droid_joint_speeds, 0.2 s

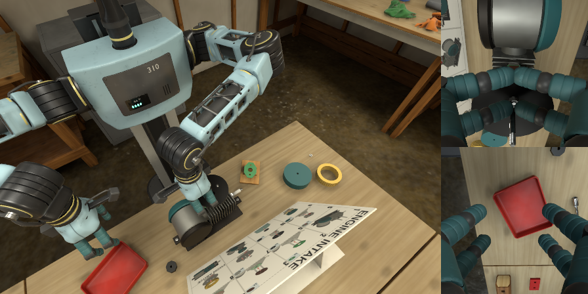R joints 127 65 -117 118 106 -89 49, 411 -264 216, 0 0 -100, 100 0 0, 54, tips 18 -35 131, 19 35 131, -19 34 131, -19 -35 131. L joints 106 9 -101 85 107 -83 77, 446 -35 181, -1 0 -100, -100 -5 1, 0, tips 19 6 109, 19 -7 109, -19 -9 109, -19 8 110. Torso joints 652. Base. Camera 706 -87 723, -54 28 -79, 54 84 -7

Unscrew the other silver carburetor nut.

[0.00, 0.01, 0.00, 0.01, -0.01, 0.01, 0.00, 0.52, 0.000, 0.000, 0.000, 0.000, 0.000, 0.000, 0.000, 0.000, 0.000, 0.000, 0.000, 0.000, 0.11, -0.03, -0.17, -0.11, 0.14, 0.10, 1.67, 1.00, 0.000, 0.000, 0.000, 0.000, 0.000, 0.000, 0.000, 0.000, 0.000, 0.000, 0.000, 0.000, 0.004, 0.000, 0.000, 0.00]
